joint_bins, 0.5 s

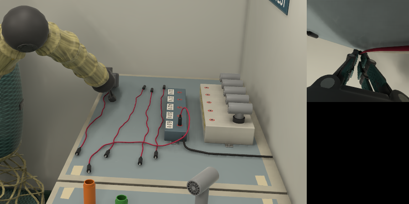R joints 140 38 38 133 71 -20 32, 552 63 37, 9 95 -31, -100 9 -2, 10. Torso joints 318. Camera 644 -1654 627, 4 93 -37, 100 -3 3

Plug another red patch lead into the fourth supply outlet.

185 98 88 101 27 71 206 0 128
